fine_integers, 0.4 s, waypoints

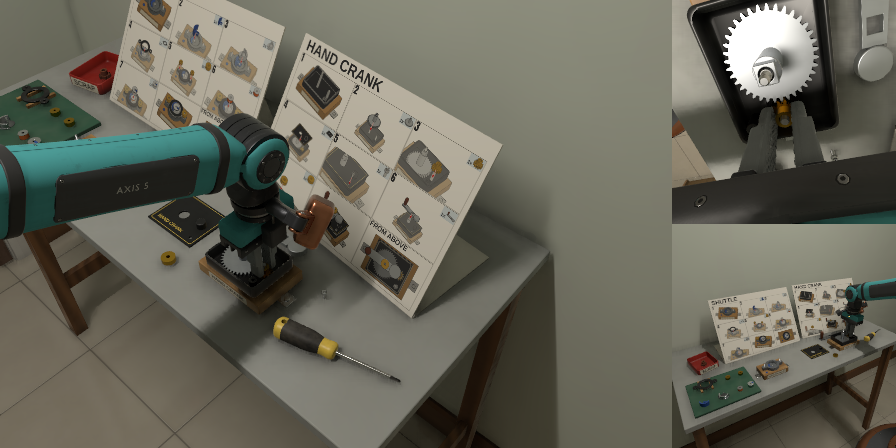R 562 149 852, 0 0 -100, 94 34 0, 15. Base. Camera 346 -488 1602, 34 62 -71, 88 -48 0
56217,14921,85239,17993,25743,-44,1470,0,0,0

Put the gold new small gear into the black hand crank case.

56222,14915,84924,18019,25693,11,0,-13,15,1
